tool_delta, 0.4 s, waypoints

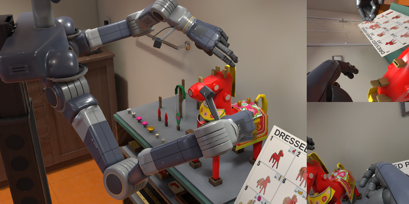R 186 494 878, -15 51 85, 96 -13 25, 20, tips 17 23 106, 17 72 107, 6 44 74, -10 40 66, -21 39 60. L 201 387 1104, 62 71 33, -49 3 87, 96, tips 15 12 123, 23 -105 124, 6 -103 126, -10 -40 66, -21 -39 60. Base. Camera 832, -2 44 90, 100 4 0

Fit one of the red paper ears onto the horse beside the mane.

R500500500500500500501t500500500i500501500m500500500r500500500l500500500 L498514502501503496482t500487501i500515501m500509500r500500500l500500500 B500500500
